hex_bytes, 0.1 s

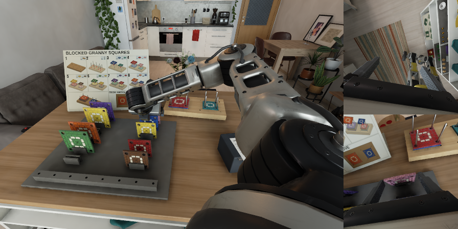R -90 379 570, 6 71 70, 100 0 -9, 90. L -397 207 -204, 0 100 0, 60 0 80, 110. Base. Head -53 34. Camera 448, 0 56 83, 100 0 0

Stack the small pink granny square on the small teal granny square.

8008008008008008002E9800800800800800800000800800800800800
